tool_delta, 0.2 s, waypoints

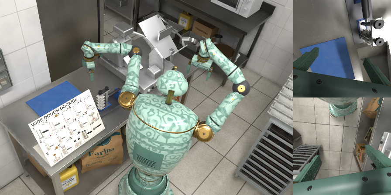R 416 1039 1256, 0 100 0, -91 0 41, 110. L -250 1238 1420, 0 100 0, 33 0 -94, 110. Base. Camera 1498, 8 71 70, 99 -11 0

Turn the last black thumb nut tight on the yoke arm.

R500499500 L498497498501500500500 B500500500
